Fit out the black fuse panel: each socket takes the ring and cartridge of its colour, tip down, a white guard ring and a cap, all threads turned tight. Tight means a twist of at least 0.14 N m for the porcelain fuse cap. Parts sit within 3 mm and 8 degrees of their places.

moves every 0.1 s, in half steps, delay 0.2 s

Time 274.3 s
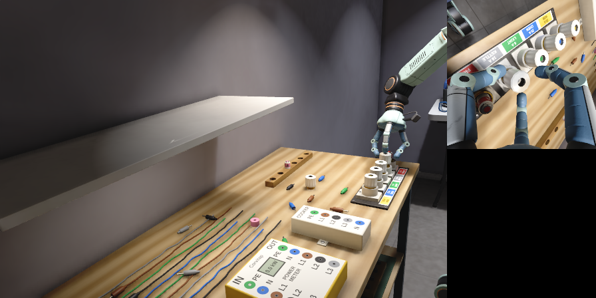C517 R634603530469585457405473516053t500465647i528516646m469518647e693497498

R497500497548442489500
R496502499550410490500
R496504496545398486500
R497504497535396488500
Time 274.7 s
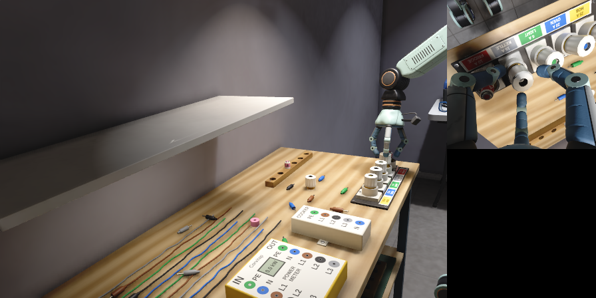C517 R634604530488598483403485481053t500465647i529517646m469518647e697496492

R499502499517396494500
R500500500506394497500
R501500501500396500500
R500500500500396500500
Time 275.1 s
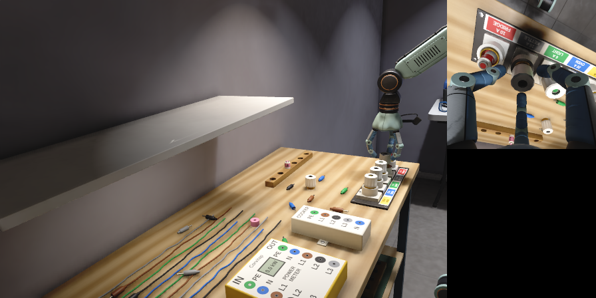C517 R633605530500600500446500416053t500465647i529517646m469518647e697496491

R501500499500394500500
R501500499500394500500
R501500501500396500500
R500500500500416500500
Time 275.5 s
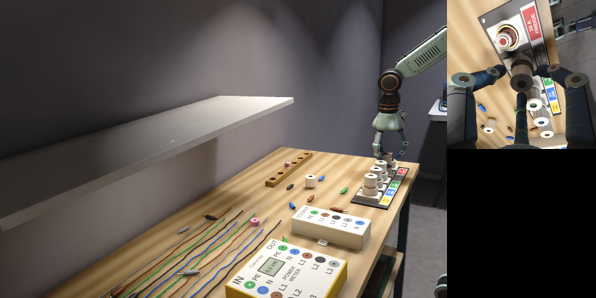C517 R633605530500600500513500401053t500465647i529517646m469518647e697496491

R500500500500456500500
hold
hold
R499500499500504500500t500505500i496498500m505497499
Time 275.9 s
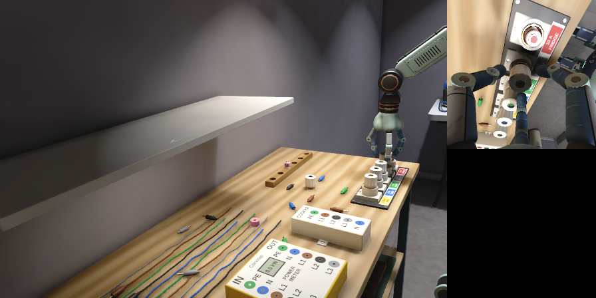C517 R633605530500600500566500425053t500465647i529517646m469518647e697495491

R497500500500506500500
R497500500500508500500t500505500i496498500m505497500
R499500499500508500500t500505500i496498500m504497500
R499500499500508500500t500505500i496498500m504497500
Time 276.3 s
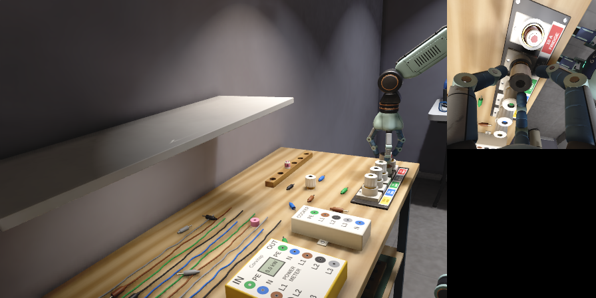C517 R633605530500600500564500423047t500469647i527516646m473516647e697496491

R500500500500508500500t500505500i496498500m505497500
R500500500500508500500t500505500i496497500m504498500
R500500500500516500500t500505500i496497500m505498500
R500500500500550500500t500500499i496497500m500500499
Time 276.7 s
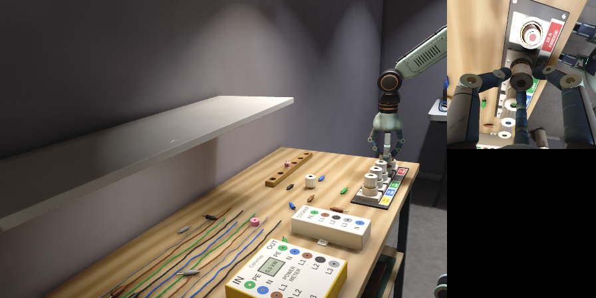C517 R633605529500600500559500419035t500475647i522513646m478513647e697496491

R501500501500588500500t500505498i495498498m506496497
R501502501500608500500t500512495i486493493m515490493
R500500500499612501500t500519491i478489487m523485487
R500500500499610501500t500519490i477487486m525483485
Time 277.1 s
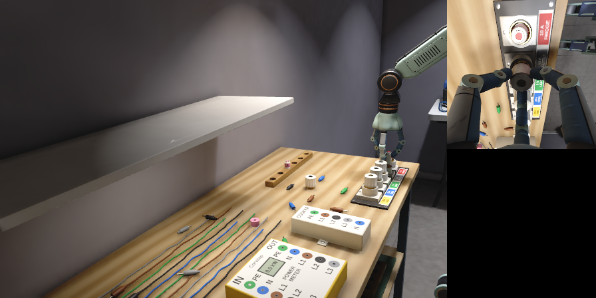C517 R633605530500600500516500401032t500477646i520511647m479513647e696496491

R500500500500610500500t500519491i477488487m524484486
R499498501499610499500
R499498501497610500500m523483486
R499498501500610500500
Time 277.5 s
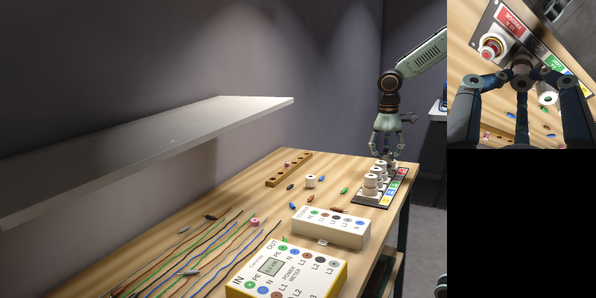C517 R633605529500600500438500422029t500478646i520511646m480513646e696496491

R499498501500610500500
R499500501500610500500
R500500503500610500500
R500498503499610501500i476489486m522483486
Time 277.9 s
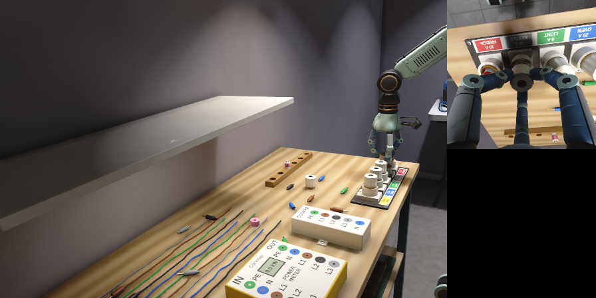C517 R633605529500600500402500483029t500478646i520511646m481513646e696496491

R500498503499610501500
R500500503500610500500
R500500503500612500500
R501498501500610500500
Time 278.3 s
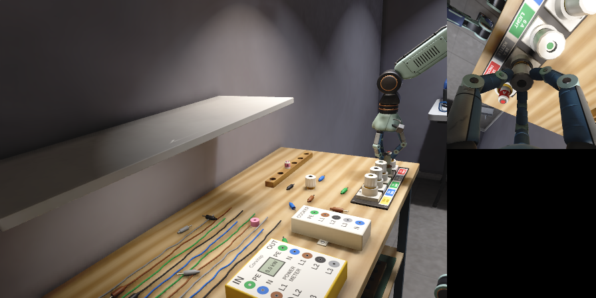C517 R633605529500600499427500568029t500478646i520510646m481512646e696496491

R501498501500610500500
R503500503500610500500i476490486m522483486
R503498503500610500500
R501498501500610500500
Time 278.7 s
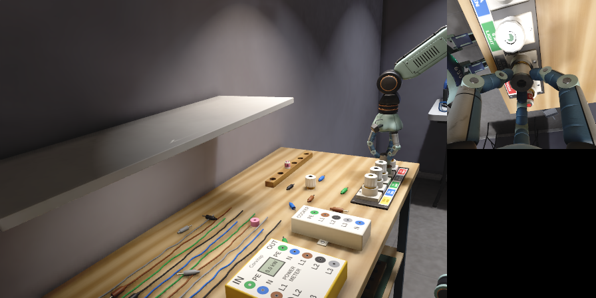C517 R633605529500600499502501600029t500478646i520511646m480512646e696496491

R501500501500610500500
R503498500500610500500
R503498500500612500500
R503500500500610500500
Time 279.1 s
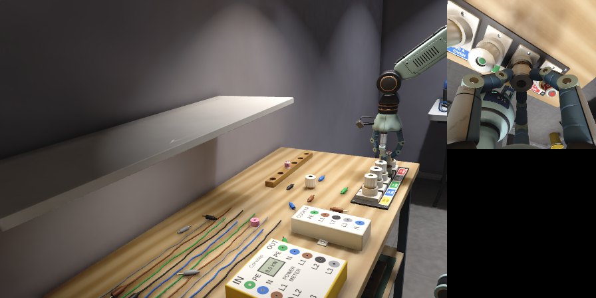C517 R633606529500600499575501566029t500478646i519511646m480512646e696496491

R503498500500604500500
R503498500500584500500
R501498499500560500500
R500498500500530500500
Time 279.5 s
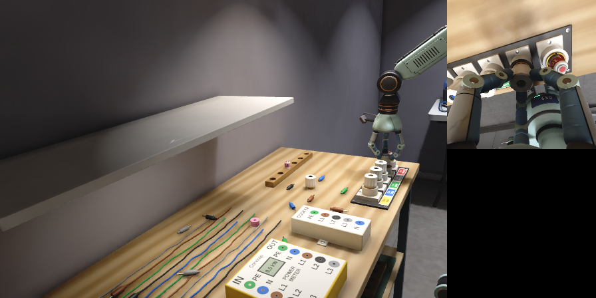C517 R633606530499600500600501493029t500478646i519511646m480512646e696496491

R500498500500510500500
hold
hold
hold
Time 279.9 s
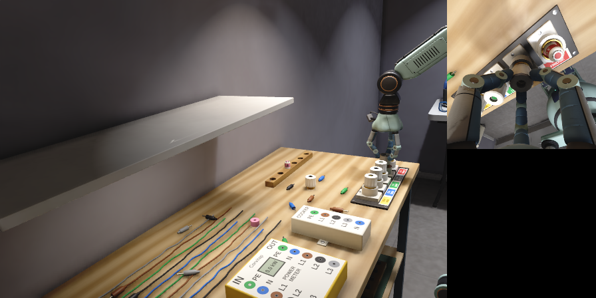C517 R633606530499600500596501473029t500478646i519511646m480511646e696496491

hold
R501496499
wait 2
R501496499501496499500t500510496i488495495m512491494
R501496499501494499500t500499500i499500500m501500500
R501496499500492500500t500498500i502501500m498501500
R500498500500484500500t500496500i503502500m497502500
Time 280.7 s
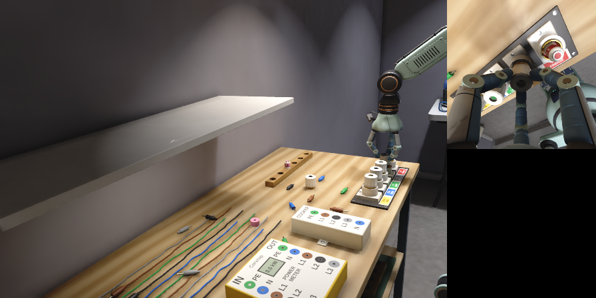C517 R633605530500600500597500476031t500476647i519512646m479512647e696496491

R499498499500448500500i503502499m497502499
R499500499501408501500t500498500m498502500
R500500500501388501500
R500500500503384500500t500499499i501500500m499501500
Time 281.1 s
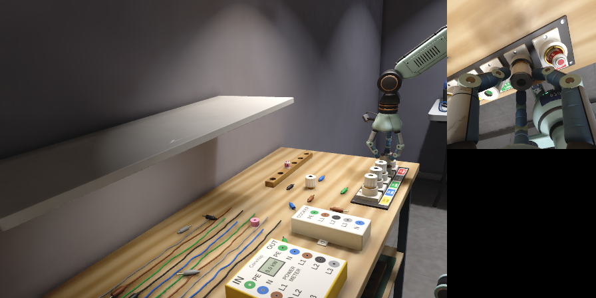C517 R633605529499600500600501504038t500473647i522514646m476513646e696496491

R500500500503384500500t500499500i502501501
R500500500500384500500t500499500
R500500500500384500500t500499500
R500500500500384500500t500499500
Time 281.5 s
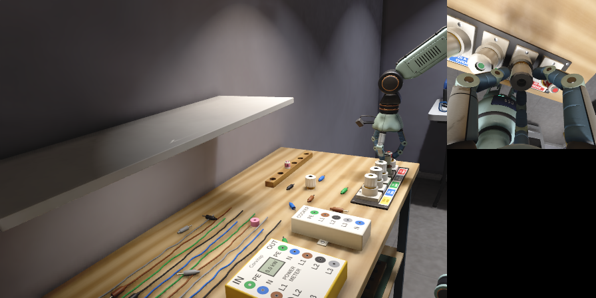C517 R633605529499600500553501585041t500471646i524514646m475514646e697496491

R500500500503384500500i501500500
R500500500503386500500
R500500500500384500500
R500500500500384500500
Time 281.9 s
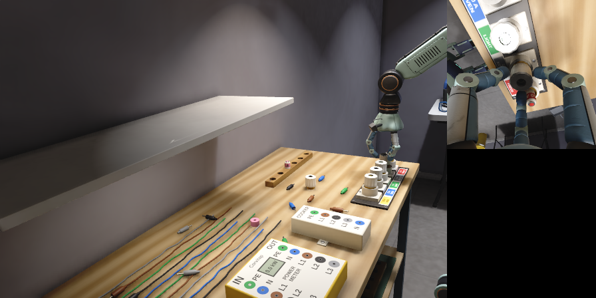C517 R633605529498600500469500595042t500471646i525515646m475515646e697495491

R500500500501384501500
R500500500503386500500
R500500500501386499500
R500500500501384499500
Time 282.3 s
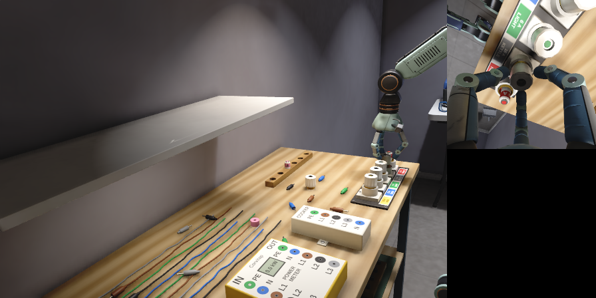C517 R633605529498600499407499538043t500471646i525515646m475515646e697496491

R500500500501384501500
R500500500501384501500
R500500500501386499500
R500500500501386499500
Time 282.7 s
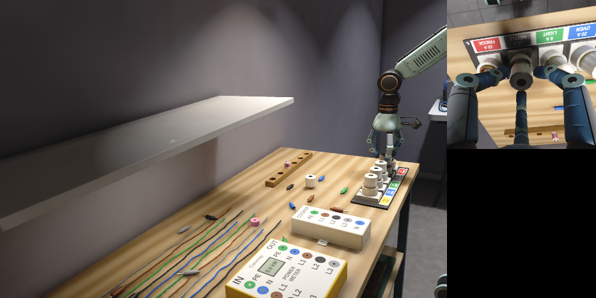C517 R633605529499600499412498453043t500471646i525515646m475515646e696496491

R500500500501384501500
R500500500501384501500
R500500500503384500500
R500500500503386500500
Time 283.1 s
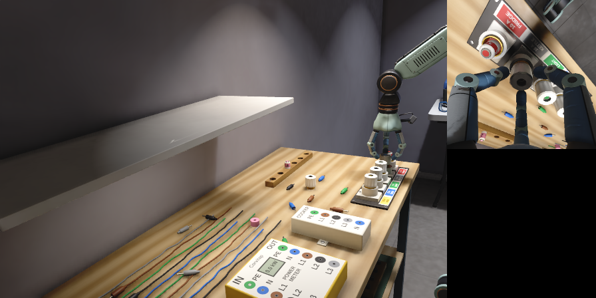C517 R633605529499600499479499402043t500471646i525515646m475515646e696496491

R500500500501386499500
R500500500500392500500
R500500500500432500500
R500500500500476500500
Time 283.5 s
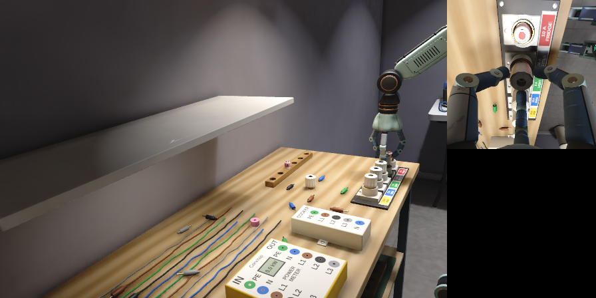C517 R633605529500600500551500414043t500471646i525515646m475515646e696496491

hold
hold
hold
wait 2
R500502500
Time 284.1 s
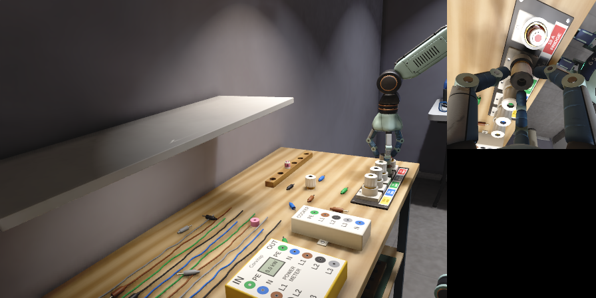C517 R633605529500600499568500426043t500471646i525515646m475515646e696496491

hold
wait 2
R500500500500504500500t500504500i496498500m504498500
R500500500500508500500
R500500500500508500500t500504500m504498500
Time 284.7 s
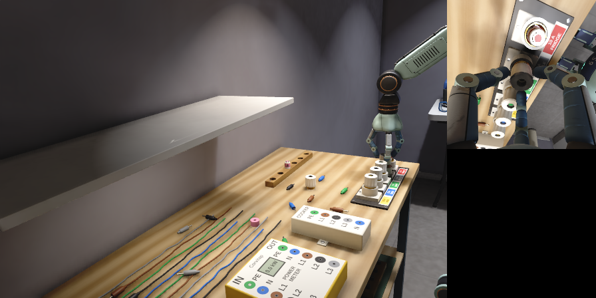C517 R633605529500600499567500426042t500471646i525515646m475515646e696496491

R500500500500514500500t500504500i496498500m504498500
R500500500500550500500t500504500i496498500m504498500
R500500500500588500500t500500501i499500500m500499500
R500502500500606500500t500507497i491495496m509494496
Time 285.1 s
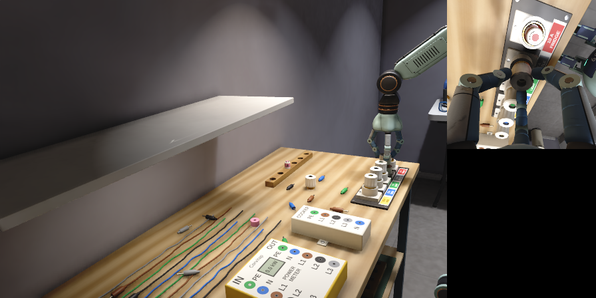C517 R633605529500600499558500418033t500475647i522512647m479513647e696496491

R500502500500610500500t500514493i482490490m517489490
R500500500500612500500t500520490i476487486m524486486
R500500500499612499500t500518491m523486487
R500498500499612499500
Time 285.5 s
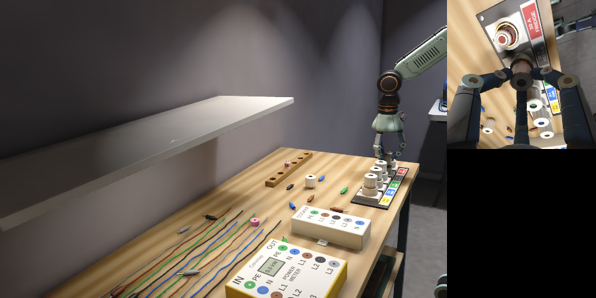C517 R633606529500600500483500401030t500477646i520511646m481512646e696496491

R500498500500610500500m522487487
R500498500500610500500
R500498500500612500500
R500498500499612499500
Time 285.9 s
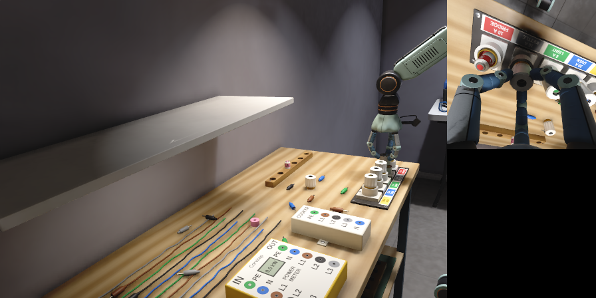C517 R633606529500600500416500446029t500477646i520511646m481512646e696496492

R500498500500610500500
R500498500500610500500
R500498500500608500500
R500498500499608501500
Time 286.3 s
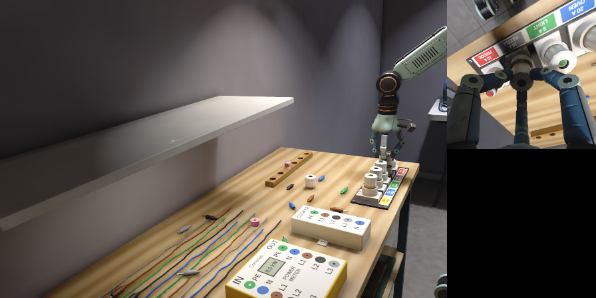C517 R633606529500600500404501527029t500477646i520511646m481512646e695496492

R500498500499612501500
R500498500499612499500
R499498499499610499500
R500498500500608500500
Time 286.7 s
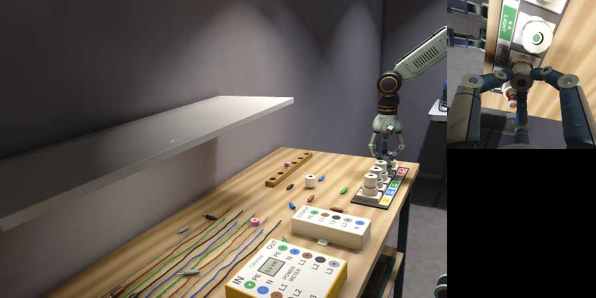C517 R633606529500600499455501589029t500477646i520511646m481512646e695496492

R500498500500610500500
R500498500500610500500m521486488
R500498500500610500500
R500498500500610500500
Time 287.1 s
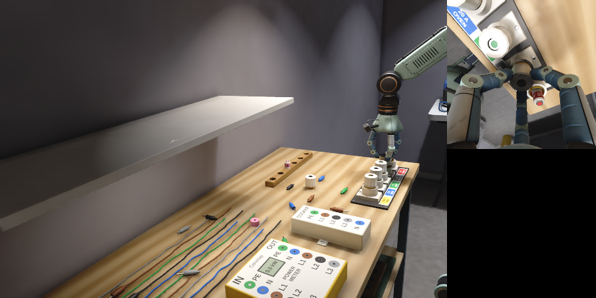C517 R633606529500600499525501597029t500477646i520511646m481512646e695496492

R500498500500610500500
R500498500500612500500
R500498500500608500500
R500498500500594500500
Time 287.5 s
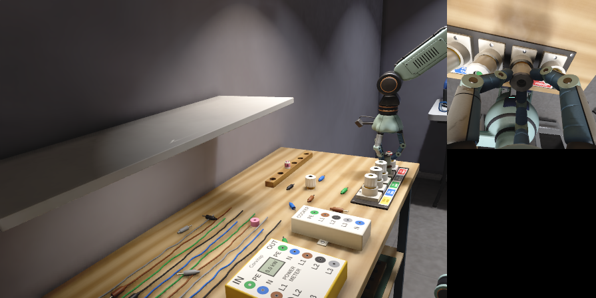C517 R633606529500600499592500538029t500477646i520511646m481511646e696496492

R500498500500572500500
R500498500500542500500
hold
hold
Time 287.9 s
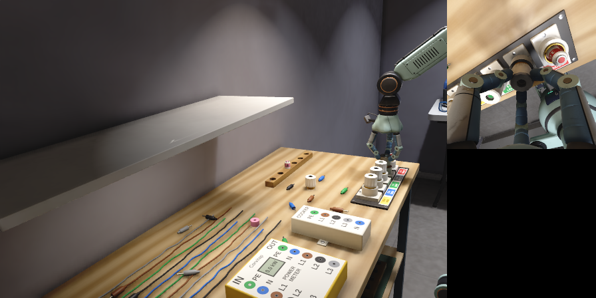C517 R633606529500600500597500476029t500477646i520511646m481511646e696496492

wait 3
R500496500
hold
hold
R500496500500498500500t500509497i488494495m512493495
R500496500500494500500t500499500i499500500m501500500
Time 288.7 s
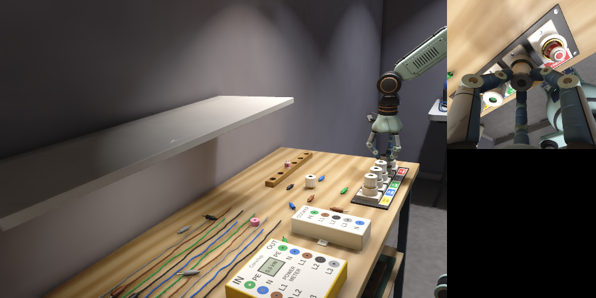C517 R633606529500600500597500474029t500477646i520511646m481511646e696496492

R500496500501492501500t500498500i502501500m498501500
R500498500501484501500t500496500i504501500m497502500
R500498500500448500500i503501499
R499500501500408500500
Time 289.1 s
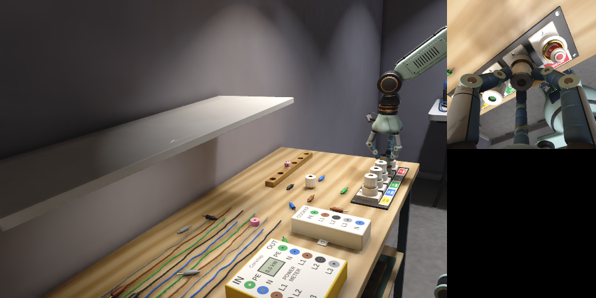C517 R633606529499600500598501482035t500474646i522513646m478512646e696496491

R500502500500388500500t500499500i501501500m498501500
R500500500500386500500t500499500i501501501
R500500500500386500500t500499500m498501500
R501500501500384500500t500499500i501500500
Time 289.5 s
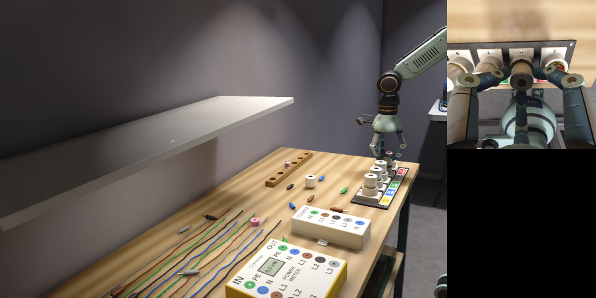C517 R633606529499600499584501555040t500472646i524514646m476514646e696496492

R500500500500384500500t500499500i501500500
R500500500500384500500
R500500500500384500500
R500500500500384500500
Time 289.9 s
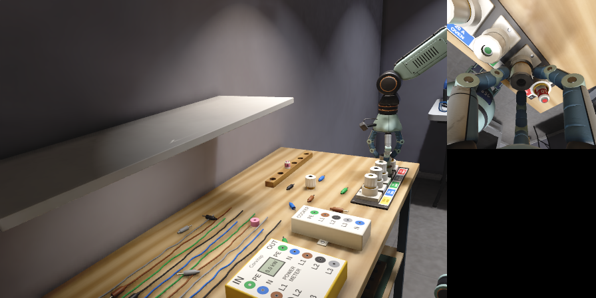C517 R633606529500600499522501598042t500471646i525514646m475514647e696496492

R500500500500384500500
R500500500500386500500
R500500500500386500500
R500500500500384500500
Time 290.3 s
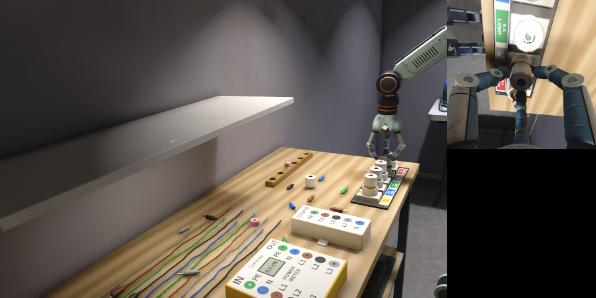C517 R633606529500600499432501573042t500471646i525514646m475514647e695496492

R500500500500384500500
R500500500500384500500
R500500500500384500500
R500500500501384501500
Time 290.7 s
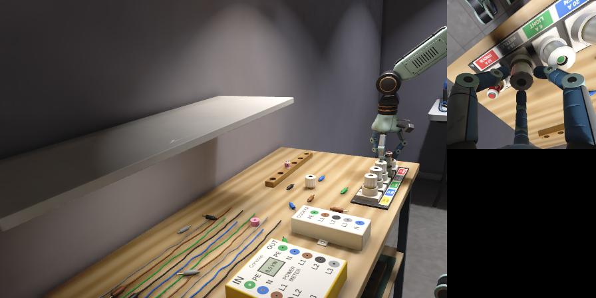C517 R633606529501600499400501495042t500471646i525514646m475514647e695496492

R500500500501384501500
R500500500500384500500
R500500500500384500500
R500500500500386500500
